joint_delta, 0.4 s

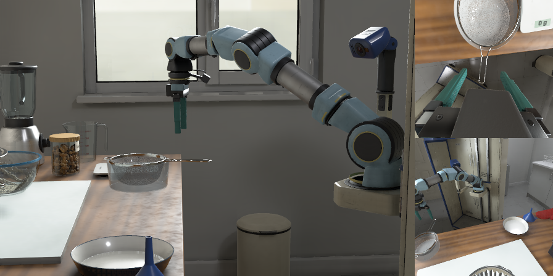R joints 81 53 -33 49 25 84 -47, 108 -821 944, -1 1 -100, -86 -52 1, 80. Torso joints 557. Camera 1670 632 1267, -75 -64 -17, -65 76 -1

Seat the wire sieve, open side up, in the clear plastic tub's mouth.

done
